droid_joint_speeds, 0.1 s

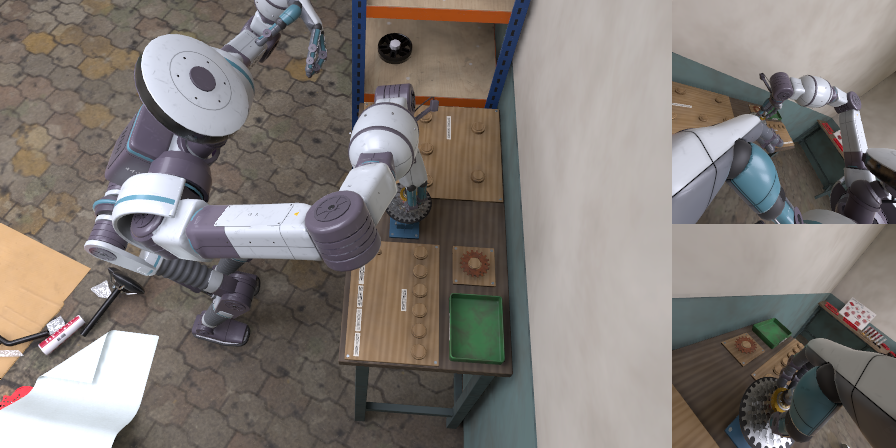R joints 156 13 -110 108 100 -105 157, 640 32 953, 0 0 -100, 34 -94 0, 40, tips 22 27 153, 34 85 155, 8 88 155. L joints 35 54 59 141 141 -87 73, 296 269 1151, -40 -86 -31, -92 35 20, 119, tips 21 14 152, 30 -130 154, 6 -130 154. Torso joints 275. Base. Camera 604 -827 2341, -9 47 -88, 99 14 -2

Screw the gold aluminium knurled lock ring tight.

[0.11, 0.35, 0.00, 0.63, -0.92, 0.64, -1.43, 0.57, 0.000, 0.000, 0.000, 0.000, 0.042, 0.000, 0.000, 0.017, 0.001, 0.00, -0.02, 0.01, 0.01, 0.00, -0.01, 0.00, 0.00, 0.000, 0.000, 0.000, 0.000, 0.000, 0.000, 0.000, 0.000, 0.000, 0.004, 0.000, 0.000, 0.00]
